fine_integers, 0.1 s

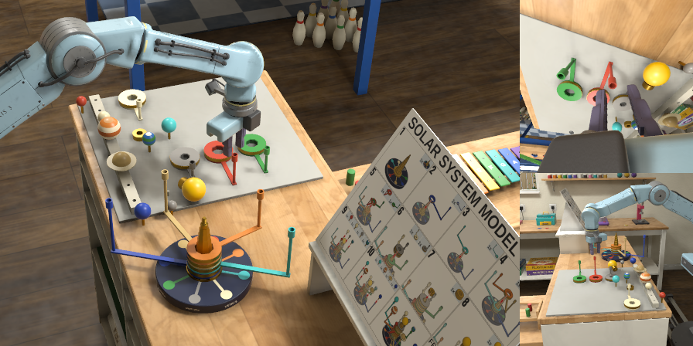R 725 66 116, -1 0 -100, -86 -50 0, 28. Base. Camera 239 -1226 1236, 29 70 -66, 94 -35 4
72524,6555,11573,-27234,15642,122,2769,0,0,0

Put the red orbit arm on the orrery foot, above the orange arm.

72546,6496,9625,-27161,15754,103,2768,-2,2,0
